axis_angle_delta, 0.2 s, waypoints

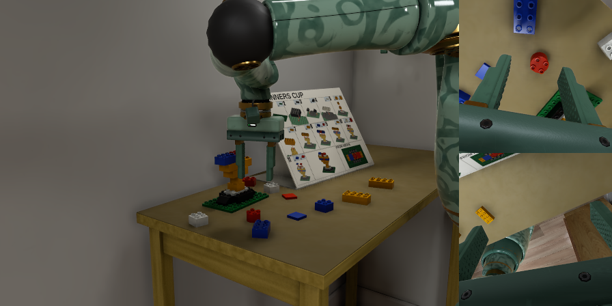R 543 -361 1188, 0 0 -100, 0 -100 0, 110. L 398 338 920, 1 1 -100, 83 56 1, 51. Base. Camera -269 876 1134, 80 -57 -19, -58 -81 -2

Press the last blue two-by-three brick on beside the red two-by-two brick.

right position: -0.1 0.0 0.0
left position: -2.3 1.1 -1.8; rotation: 0.00 0.31 -0.95 2.0
base: 0.0 0.0 0.0
